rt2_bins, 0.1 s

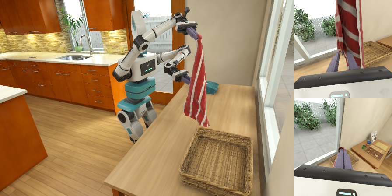R 602 -105 1407, 75 -52 -41, -57 -82 0, 2. L 591 -66 1099, 94 -16 -29, -17 -99 0, 30. Base. Camera 1033 -1164 1558, -57 71 -42, 80 59 -8

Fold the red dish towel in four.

0 128 128 128 128 128 128 255 128 128 128 128 128 128 195 128 128 128
